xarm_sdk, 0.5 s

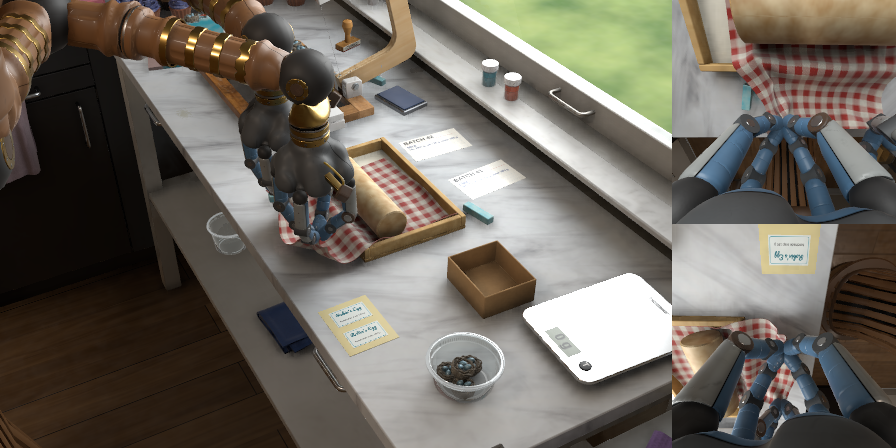R 561 -74 75, 0 0 -100, -73 68 1, 2, tips 0 -12 173, 11 0 173, 1 10 172, -9 -1 172. L 561 69 75, 1 0 -100, 73 -69 1, 3, tips 0 11 179, 10 -3 178, -1 -12 178, -8 0 178. Base. Camera 134 -1141 965, 32 73 -61, 90 -43 -4
right.set_servo_cartesian([560.8, -74.1, 75.4, 179.7, 0.0, -132.9])
right.set_gripper_position(8)
right.move_thumb(0.0, -11.8, 173.3)
right.move_index(11.1, -0.1, 173.0)
right.move_middle(0.7, 9.6, 172.2)
right.move_ring(-8.7, -0.7, 171.9)
left.set_servo_cartesian([561.4, 68.8, 75.4, 179.6, -0.1, 46.7])
left.set_gripper_position(11)
left.move_thumb(0.0, 10.6, 178.7)
left.move_index(10.3, -3.1, 177.9)
left.move_middle(-0.8, -11.6, 177.9)
left.move_ring(-8.0, 0.1, 177.8)
base.move(0.0, 0.0, 0.0)

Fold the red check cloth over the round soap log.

right.set_servo_cartesian([622.5, -66.5, 123.4, 178.1, -2.0, -133.4])
right.set_gripper_position(0)
right.move_thumb(0.0, -0.3, 165.3)
right.move_index(-9.2, -0.2, 158.4)
right.move_middle(0.2, -10.0, 158.1)
right.move_ring(10.4, -0.3, 157.8)
left.set_servo_cartesian([622.5, 75.0, 123.7, 181.7, 2.0, 46.4])
left.set_gripper_position(0)
left.move_thumb(0.0, -13.8, 162.2)
left.move_index(-22.3, -0.4, 153.3)
left.move_middle(0.2, 20.5, 153.9)
left.move_ring(23.8, 0.4, 153.2)
base.move(0.0, -0.1, 0.0)
